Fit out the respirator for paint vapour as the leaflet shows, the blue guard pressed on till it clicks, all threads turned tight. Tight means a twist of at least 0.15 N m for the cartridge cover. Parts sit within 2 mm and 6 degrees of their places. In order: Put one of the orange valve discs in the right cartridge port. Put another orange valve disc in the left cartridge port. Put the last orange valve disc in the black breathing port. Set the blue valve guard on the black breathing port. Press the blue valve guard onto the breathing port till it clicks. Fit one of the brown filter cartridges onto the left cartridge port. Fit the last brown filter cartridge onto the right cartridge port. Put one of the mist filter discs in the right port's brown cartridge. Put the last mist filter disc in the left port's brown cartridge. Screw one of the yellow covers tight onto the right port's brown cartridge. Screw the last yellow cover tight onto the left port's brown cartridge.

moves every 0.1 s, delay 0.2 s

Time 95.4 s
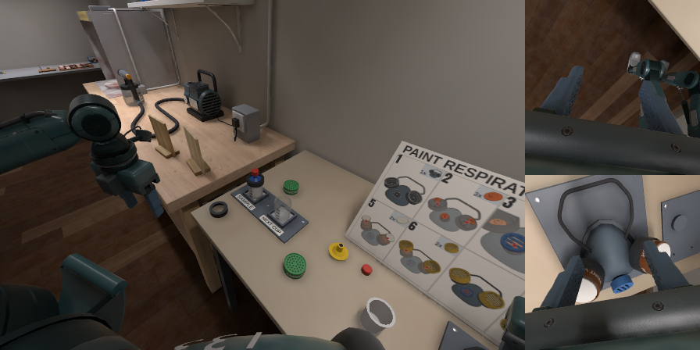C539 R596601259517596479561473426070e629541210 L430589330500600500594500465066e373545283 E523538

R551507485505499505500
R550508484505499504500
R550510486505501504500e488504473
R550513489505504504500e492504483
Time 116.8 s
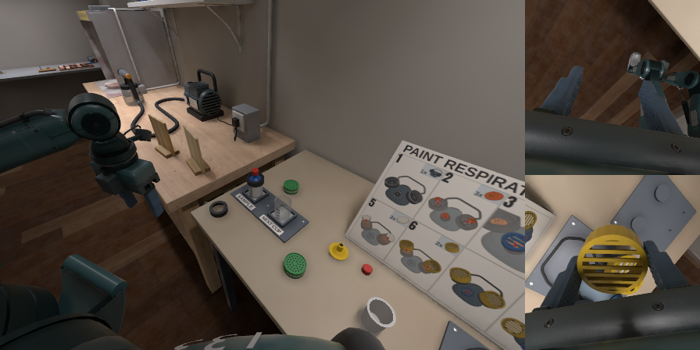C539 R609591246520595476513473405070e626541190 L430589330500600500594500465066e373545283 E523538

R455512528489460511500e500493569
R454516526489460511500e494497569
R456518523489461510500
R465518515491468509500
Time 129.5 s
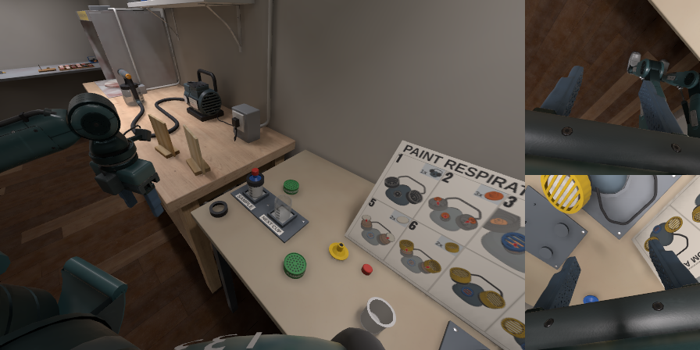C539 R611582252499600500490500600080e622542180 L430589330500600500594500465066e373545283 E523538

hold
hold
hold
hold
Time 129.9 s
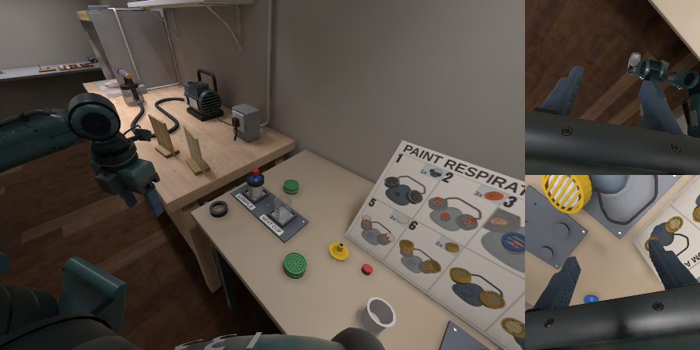C539 R611582252500600500490500600080e622542180 L430589330500600500594500465066e373545283 E523538

hold
hold
hold
hold
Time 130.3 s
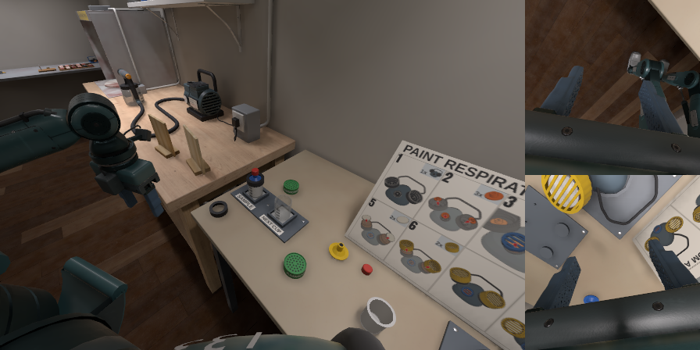C539 R611582252500600500490500600080e622542180 L430589330500600500594500465066e373545283 E523538

done
